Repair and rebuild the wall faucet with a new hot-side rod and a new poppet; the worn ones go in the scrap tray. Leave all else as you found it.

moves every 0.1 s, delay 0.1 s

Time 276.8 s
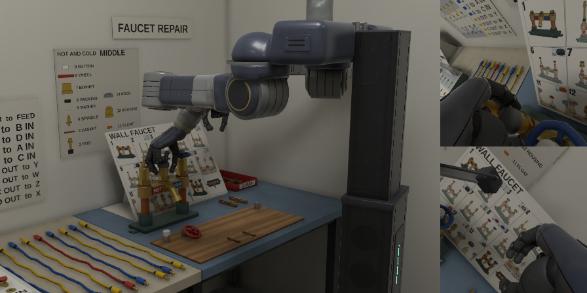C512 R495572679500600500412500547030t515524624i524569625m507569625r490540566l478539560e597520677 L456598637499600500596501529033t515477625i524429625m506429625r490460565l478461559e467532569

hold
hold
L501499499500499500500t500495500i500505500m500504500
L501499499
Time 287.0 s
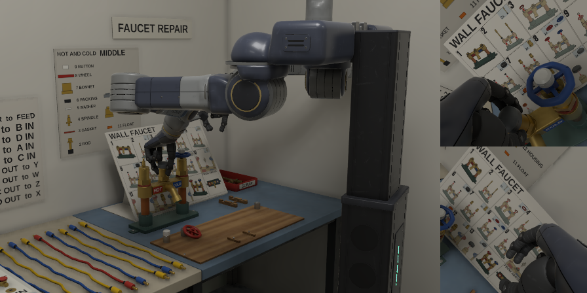C512 R495572679500600500412500547030t515524624i524569625m507569625r490540566l478539560e597520677 L456599637500600500566500425021t515472624i524435626m506436625r490460561l479460555e449531543

L501499498500537499500e495502484
L501499498501535499500m500510496r500499498l500499498
L500499498501533499500
L500499498500532499500r499499498l500499498
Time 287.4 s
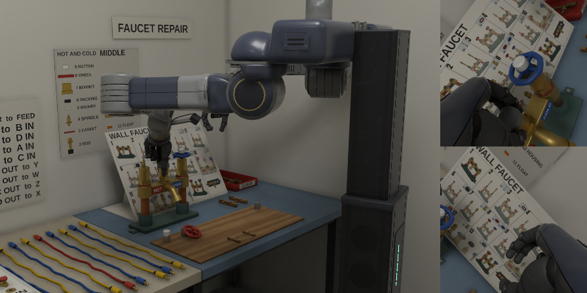C512 R495572679500600500412500547030t515524624i524569625m507569625r490540566l478539560e597519677 L456598637499600500515500401021t515471624i524435626m506435625r490459558l478459553e447531534

L501499498500524500500
hold
hold
hold
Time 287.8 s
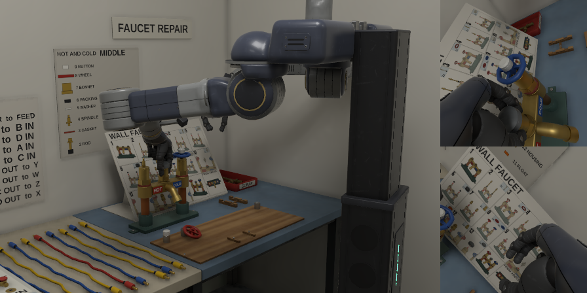C512 R495572679500600500412500547030t515524624i524569625m507569625r490540566l478539560e597519677 L456599637500600500482500402021t515472624i524435626m506435625r490458556l478458551e447538534

Lt501486496i499509497m500506497r500499500
L501499498500497500500t500497499i500502499m500502499r500499500e499495500
L501499498500485500500t500501500i500499500m500499500r500501500
L501499498500474500500t500502500i500497500m500498500r500501500e499486502
L500499498500469500500t501503500i499497500m500497500
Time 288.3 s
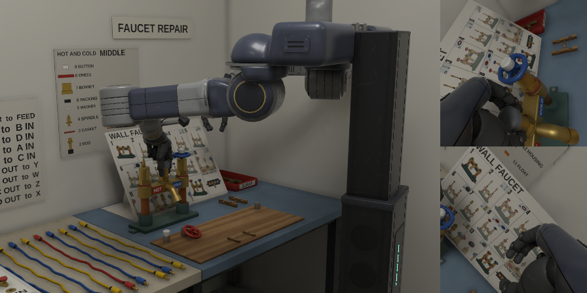C512 R495572679500600500412500547030t515524624i524569625m507569625r490540566l478539560e597520677 L456599637500600500491500400024t514473624i525434626m506434625r490458556l478458551e447535534

L501500498500467500500t501504500i499494500m500496500r500500501l500500501
L501500499500465500500i500496500r500501502l500502504e504486517
L500499500500463500500i500498500r500501506l500501503
L500499500500458500500l501502505
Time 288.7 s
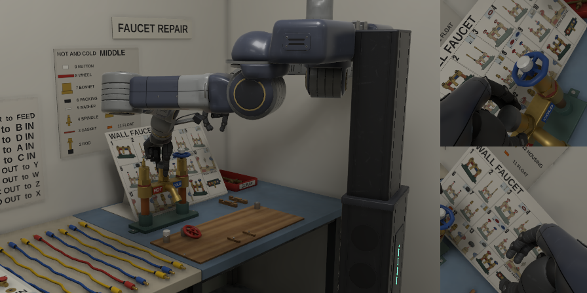C512 R495572679500600500412500547030t515524624i524569625m507569625r490540566l478539560e597520677 L456599636500600500545500411033t515477624i524428626m506429625r490459558l478459553e448528539

L501498499500451500500l500500503e515500536
L501499499500447500500r500500502l500500502
L501499499500445500500r500500502l500500502e527507547
L501500499500445500500r500500502
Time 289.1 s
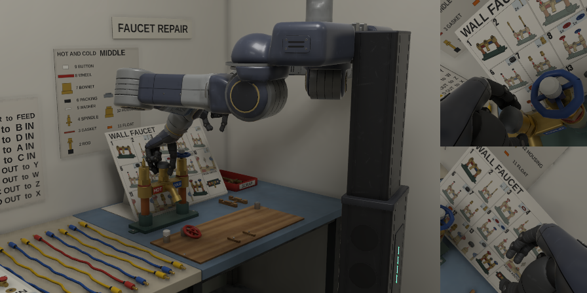C512 R495572679500600500412500547030t515524624i524569625m507569625r490540566l478539560e597520677 L456598637500600500589500454034t515477624i524428626m506429625r490460562l478460557e453529551

L501500498499445500500r500500502e536511545
L502501497499459500500r500500502l501500501
L503500498499481500500
hold
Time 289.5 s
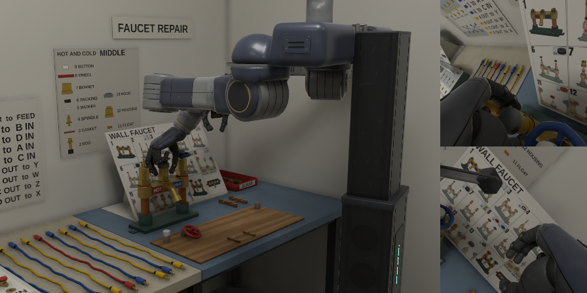C512 R495572679500600500412500547030t515524624i524569625m507569625r490540566l478539560e597520677 L456598637499600500596501529034t515477624i524428626m506429625r490460565l478460559e467533569

Ll500501501
hold
hold
hold
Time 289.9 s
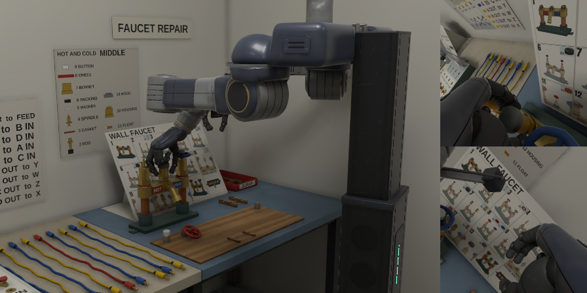C512 R495572679500600500411500547030t515524624i524569625m507569625r490540566l478539560e597520677 L456598637500600500595500530034t515477624i524428626m506429625r490460566l478461560e467533569

hold
hold
hold
L501499499501499500500t500496501i500506500m501505500
L501499499
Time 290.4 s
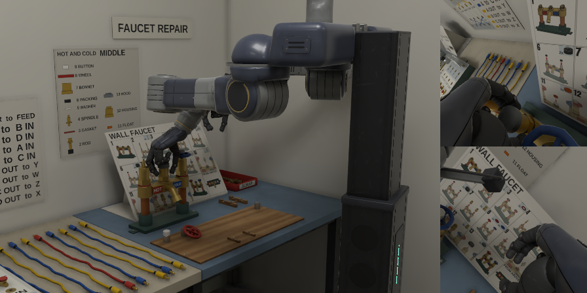C512 R495572679500600500412500547030t515524624i524569625m507569625r490540566l478539560e597520677 L456599637500600500595500530033t515477624i524429626m506429625r490460566l478461560e467533569

L501499498500500500500i500507500m500505500
L500499498500502500500t500495500i500502500m499500500
Lt500494500m500499500
L501500499500503500500t500496499i499505499m500503499
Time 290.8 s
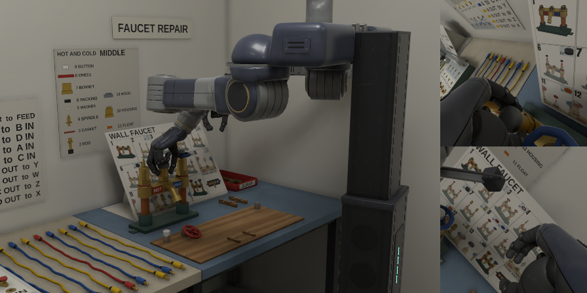C512 R495572679500600500412500547030t515524624i524569625m507569625r490540566l478539560e597520677 L456598637500600500596500530025t515473625i524433626m506433626r490460566l478461560e467533569

L500500499500522500500t501488496i498510497m500507497r500500498l501499498
L500500499500543500500t502481493i498515496m500512496r500500497e472490469
L500499498501553500500t502477492i498515495l501500497
L500499498501555500500i498513496r500500497l501500497e470491455
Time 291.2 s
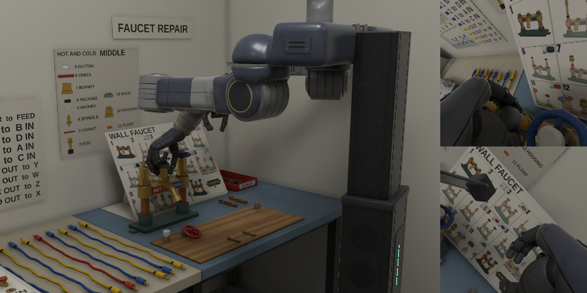C512 R495572679500600500412500547030t515524624i524569625m507569625r490540566l478539560e597520677 L456599637500600500599500487021t515472624i524436626m506435625r490460564l479460558e457530558

L501499498500555500500r500500497
L501499498500553500500r500500497l500500498e480497458
L501499498500546499500m499510496r500500497l500500498e486494468
L501499498500540499500e491494477
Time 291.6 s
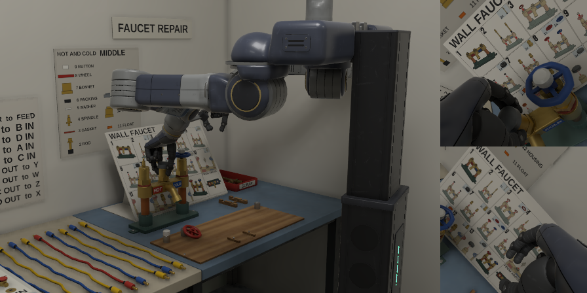C512 R495572679500600500412500547030t515524624i524569625m507569625r490540566l478539560e597520677 L456599637500600500560500420021t515471624i524435626m507434625r490460560l479460555e449528541

L501499498500536499500r500499497l500499498
L500499498501534499500
L500499499501532499500
L500499499500532500500t502478493r500499499l500499498
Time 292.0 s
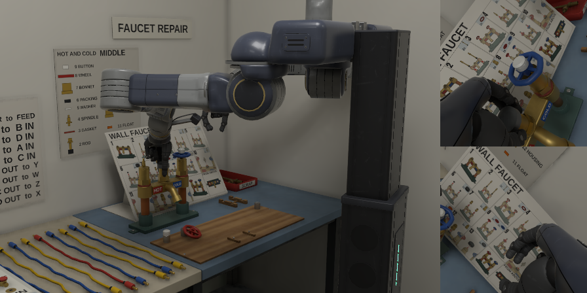C512 R495572679500600500412500547030t515524624i524569625m507569625r490540566l478539560e597519677 L456599637500600500516500401021t515471624i524435626m506435625r490459558l478460553e447529535

L500499499501525500500t501481494i499512496m500508497e502519502
L501499499501513500500t501484495i499511497m500507497r500499499
Li499510498m500506498r499499499
Lr499499499
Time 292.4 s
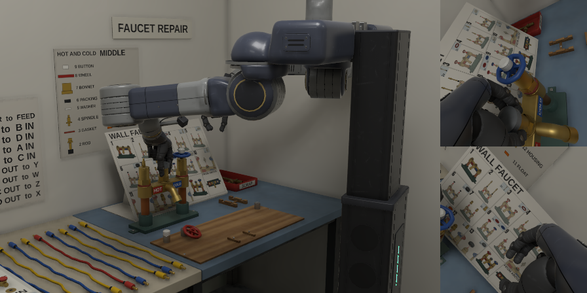C512 R495572679500600500412500547030t515524624i524569625m507569625r490540566l478539560e597519677 L456599637500600500481500402021t515472624i524436626m506435625r490458556l478459551e447536534

Li498509497
Lt501492498i499505498m500503499
L501499499500499500500t501500500i500500499m500501500r501500500
L500499499500491500500t500501500i500499500m500499500
L500499498500479500500t500502500i500497500m500497500
